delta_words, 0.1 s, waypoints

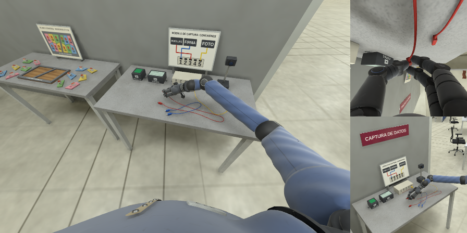R -76 651 809, -70 55 46, -56 -2 -83, 0, tips 0 -10 176, 15 14 178, -15 3 176. Base. Camera 740, 0 77 64, 100 0 0

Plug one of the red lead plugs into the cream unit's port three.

R right 16 up 4 away 15 tipaway 8 cw 10 tipright 4t500506497i500492497m500497499 B500500500
